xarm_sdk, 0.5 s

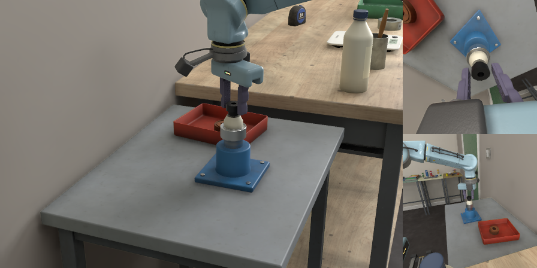R 624 191 152, 0 -1 -100, -87 49 -1, 37. Camera 262 1191 555, 35 -84 -41, -92 -38 -1
arm.set_servo_cartesian([624.3, 191.2, 152.2, -179.4, -0.5, -119.1])
arm.set_gripper_position(432)

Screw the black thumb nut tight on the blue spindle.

arm.set_servo_cartesian([623.5, 210.1, 151.3, -180.1, -0.4, -55.5])
